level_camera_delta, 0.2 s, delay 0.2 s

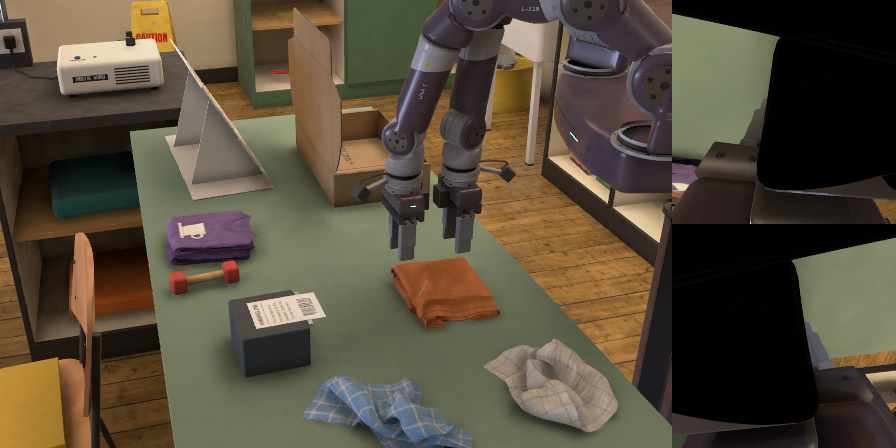R 220 743 1349, 1 100 1, -28 0 96, 48. L 114 743 1317, 0 100 -1, 28 -1 -96, 38. Base. Camera 815, 0 47 89, 100 1 0

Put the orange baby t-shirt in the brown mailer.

R500536503500500501490 L499536505500500500500 B500500500
